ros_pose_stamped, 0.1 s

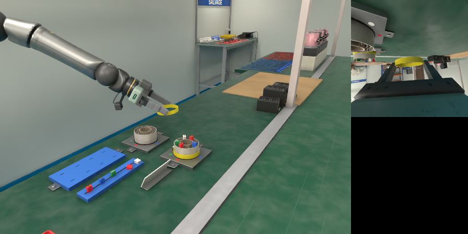R 645 -368 86, 44 -74 -51, 86 52 0, 75. Base. Camera -23 -879 386, 76 53 -37, 57 -82 -1
pose: {position: {x: 0.6451, y: -0.3681, z: 0.0857}, orientation: {x: 0.427, y: 0.756, z: -0.245, w: 0.432}}
gripper: {position: 0.0752}
base: {forward: 0.0000, left: 0.0000, turn_left: 0.000}

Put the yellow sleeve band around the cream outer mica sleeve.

pose: {position: {x: 0.5945, y: -0.3666, z: 0.0860}, orientation: {x: 0.447, y: 0.733, z: -0.269, w: 0.436}}
gripper: {position: 0.0736}
base: {forward: -0.0001, left: 0.0000, turn_left: 0.000}
